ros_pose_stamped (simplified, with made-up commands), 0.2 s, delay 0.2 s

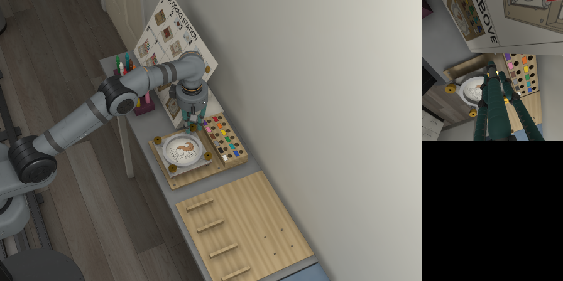R 727 80 921, 4 2 -100, 93 38 4, 31. Base. Camera 299 -895 2295, 27 53 -81, 91 -41 4
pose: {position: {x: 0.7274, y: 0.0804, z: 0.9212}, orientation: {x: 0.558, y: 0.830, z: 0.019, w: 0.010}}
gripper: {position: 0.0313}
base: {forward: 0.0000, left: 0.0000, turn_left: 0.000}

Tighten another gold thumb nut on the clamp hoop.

pose: {position: {x: 0.7270, y: 0.0801, z: 0.9206}, orientation: {x: 0.860, y: 0.510, z: 0.020, w: -0.002}}
gripper: {position: 0.0000}
